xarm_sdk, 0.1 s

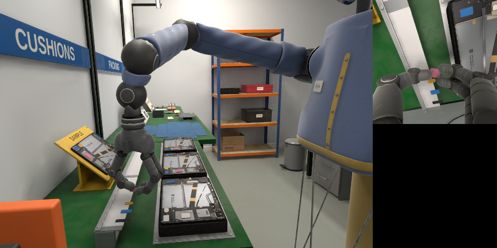R 793 150 867, 2 0 -100, -95 30 -2, 11, tips 0 -18 159, 15 16 160, -15 16 160. Base. Camera 692 768 1163, -7 -98 -18, -100 7 -3
arm.set_servo_cartesian([793.0, 149.6, 866.7, -178.9, 0.1, -107.7])
arm.set_gripper_position(62)
arm.move_thumb(0.0, -17.6, 158.6)
arm.move_index(15.2, 16.2, 159.6)
arm.move_middle(-15.2, 15.9, 160.2)
base.move(0.0, 0.0, 0.0)

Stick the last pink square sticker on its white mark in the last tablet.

arm.set_servo_cartesian([764.0, 171.3, 871.0, -179.0, 0.1, -124.2])
arm.move_thumb(0.0, -17.7, 158.6)
arm.move_index(15.2, 15.7, 159.3)
arm.move_middle(-15.2, 15.7, 160.3)
base.move(0.0, -0.1, 0.0)
